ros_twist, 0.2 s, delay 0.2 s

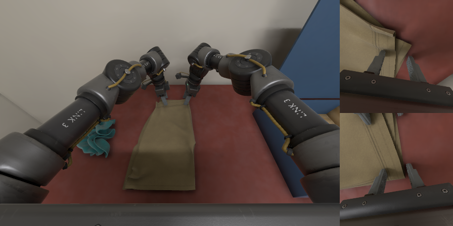R 663 -92 16, -6 24 -97, 100 0 -7, 47. L 663 24 16, -7 -24 -97, 100 0 -7, 52. Base. Head 0 52. Camera 125 0 578, 62 0 -79, 0 -100 0

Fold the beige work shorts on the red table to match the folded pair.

right_twist: {linear: {x: -0.002, y: 0.005, z: -0.011}, angular: {x: 0.00, y: 0.00, z: 0.00}}
right_gripper: {position: 0.047}
left_twist: {linear: {x: -0.004, y: -0.005, z: -0.014}, angular: {x: 0.00, y: 0.00, z: 0.00}}
left_gripper: {position: 0.052}
cmd_vel: {linear: {x: 0.000, y: 0.000}, angular: {z: 0.00}}
head: {pan: 0.00, tilt: 0.00}
